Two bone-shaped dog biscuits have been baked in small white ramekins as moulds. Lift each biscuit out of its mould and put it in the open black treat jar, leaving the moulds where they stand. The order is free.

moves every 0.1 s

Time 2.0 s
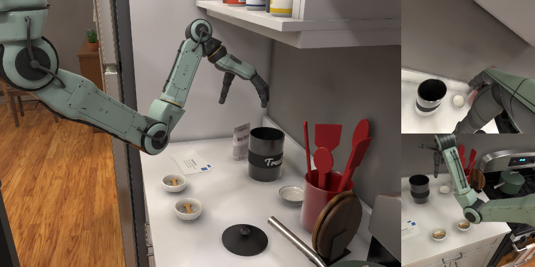C523 R533592532509599511598494479115t519487648i527625649m505626650r484626645e460606491

hold
Rm500498500
Ri497500500m500477498r500488501
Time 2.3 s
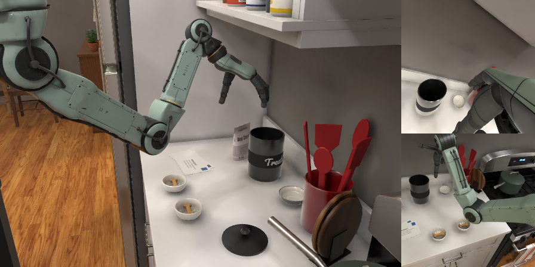C523 R533592532509599511598494479115t519487648i527625649m505624650r484626646e460606491

Ri495500500m501448482r500451492
Ri493500499m502436455r502430465
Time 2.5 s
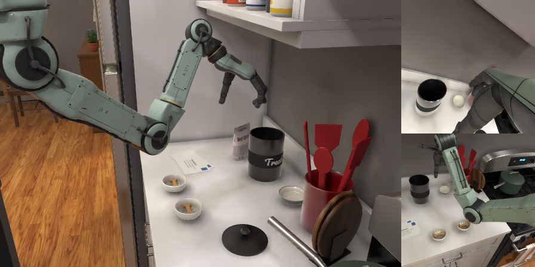C523 R533592532509599511598494479098t519487648i523624649m506584639r483591643e460606491

Rm502454450r503441438
Rm502481465r503473445
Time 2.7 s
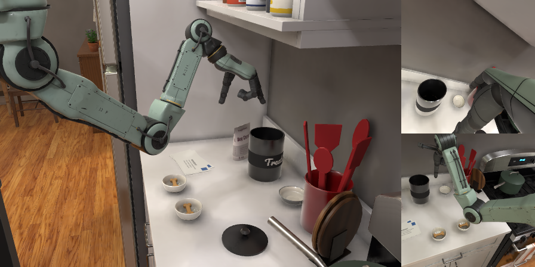C523 R533592532509599511598494479082t519487647i520621650m507554602r486549597e460606491

Rr501495471
Rm500499492r500500491
